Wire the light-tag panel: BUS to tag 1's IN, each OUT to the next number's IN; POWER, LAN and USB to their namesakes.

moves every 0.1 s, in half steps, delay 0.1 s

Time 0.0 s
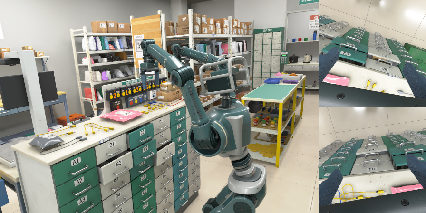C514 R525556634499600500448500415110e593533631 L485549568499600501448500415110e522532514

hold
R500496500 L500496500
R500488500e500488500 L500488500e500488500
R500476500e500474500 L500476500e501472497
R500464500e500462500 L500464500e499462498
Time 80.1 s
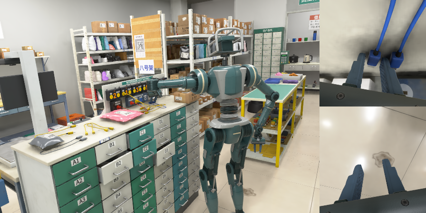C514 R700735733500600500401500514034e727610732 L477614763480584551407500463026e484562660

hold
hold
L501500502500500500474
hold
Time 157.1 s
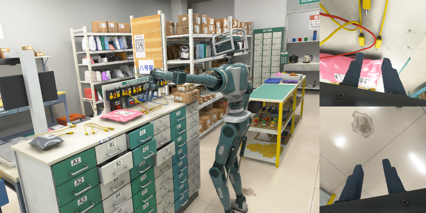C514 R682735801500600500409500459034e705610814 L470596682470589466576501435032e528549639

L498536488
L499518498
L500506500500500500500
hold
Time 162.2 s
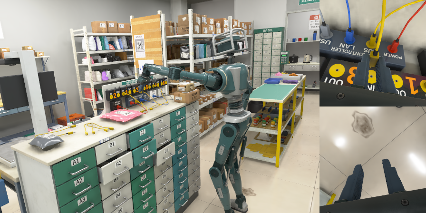C514 R682735801500600500409500459034e705610814 L454583729462588528440500420013e522544656

L492496501
L482494504
L478494505499500498500
L477494507
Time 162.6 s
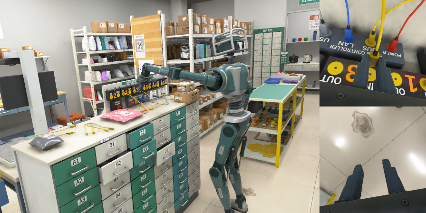C514 R682735801500600500409500459034e705610814 L452582729462588528440500420013e521543658

L482496508
L486500509
L486500509
L487500511
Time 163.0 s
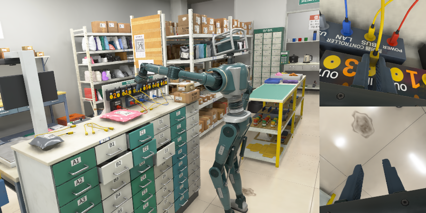C514 R682735801500600500409500459034e705610814 L448581731463589528440500420013e520543663

L485500511
L481500512
L478500516503500503500
L474500519504498507500
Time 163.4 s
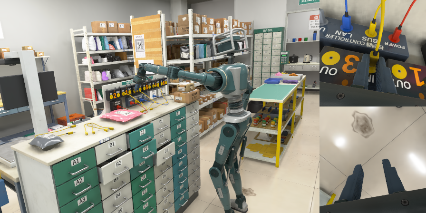C514 R682735801500600500409500459034e705610814 L445581733464589528440500420013e519544668

L471500520505498509500
L471500520505500509500
hold
L472500517
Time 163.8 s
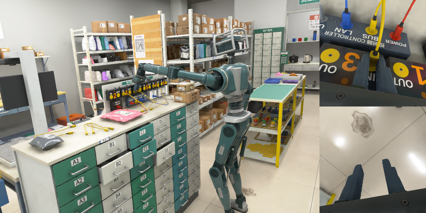C514 R682735801500600501409500459034e705610814 L444581734463589528440500420013e519544671

L484500509504500507500
L492500502503500503500
L494498502
hold
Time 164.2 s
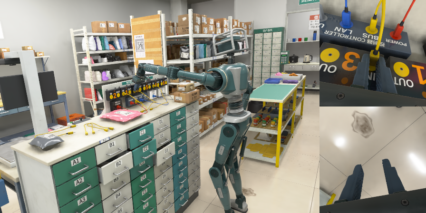C514 R682735801500600500409500459034e705610814 L443581734463588528440500420013e519544669

L495498504501500502500
hold
hold
L498500501
L502500499
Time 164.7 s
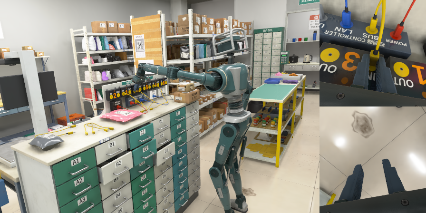C514 R682735801500600500409500459034e705610814 L443581734463588528440500420013e519544669

L498500501
L497500503499500498513
hold
L500500500
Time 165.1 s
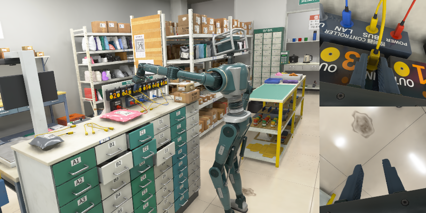C514 R682735801500600500409500459034e705610814 L443581735463588528440501420023e519544669

L501500497
hold
hold
hold
L506486494
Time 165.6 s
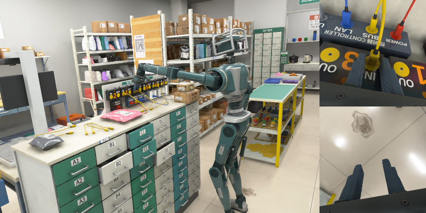C514 R682735801500600500409500459034e705610814 L443581734463588528440501420026e519544669

L517474486500498500500e508482479
L532468475500492500500
L545474463500482500500
L549496455497460499500
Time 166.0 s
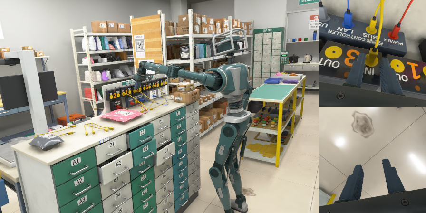C514 R682735801500600500409500459034e705610814 L447577732462588527442500418026e521541664

L548518453497440497503
L545530456499434496500e510494472
L542532459499432496500e506490487
L538530461499430496500
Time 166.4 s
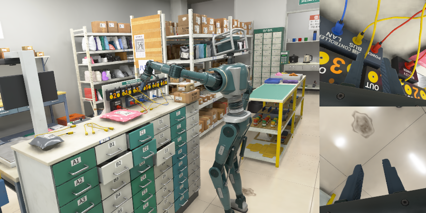C514 R682735801500600500409500459034e705610814 L458579722456589510478500402029e524540654

L537528465499430496500
L539530464501430496500
L541530464501432496500
L541532464501432496503e499500504
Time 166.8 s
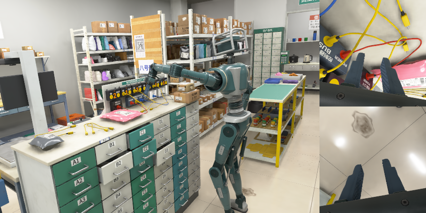C514 R682735801500600500409500459034e705610814 L466586713459590487531500405029e524540654

L542538466501432497500e499502503
L535544472501438497500e496510501
L529552478503448497500e494514502
L519548486502466499500
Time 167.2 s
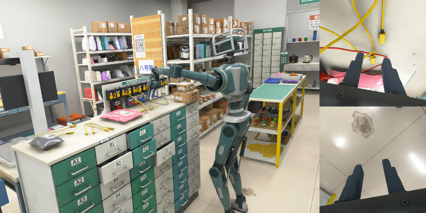C514 R682735801500600500409500459034e705610814 L475594706473592471573500431032e523541655

L508536493500484500500
L502518499500494500500
hold
hold
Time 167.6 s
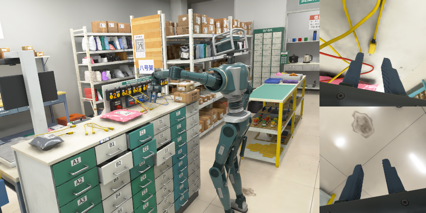C514 R682735801500600500409500459034e705610814 L478602704478592467583500445032e522543655

hold
L493516492502498499496
L489532485501496497491
L488544483499496498500
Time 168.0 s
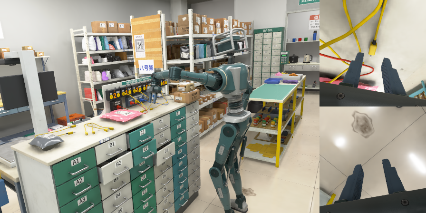C514 R682735801500600500409500459034e705610814 L477605703479592468584500446027e522544655

L489548487500496500500
L494540494
L499528498
L500514500
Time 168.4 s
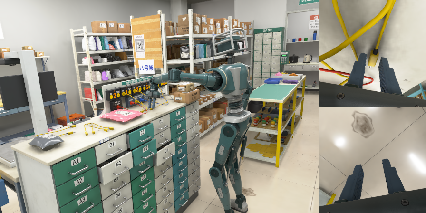C514 R682735801500600500409500459034e705610814 L475614701480592467585500448023e521548654

hold
hold
L500498500502500499477
hold
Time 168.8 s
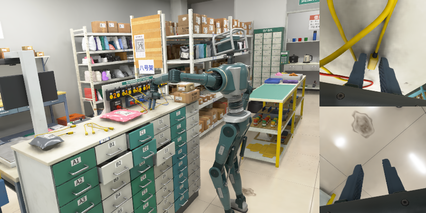C514 R682735801500600500409500459034e705610814 L475615701480592467585500447021e521549654

hold
hold
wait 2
L500484500
L500464500498502501500
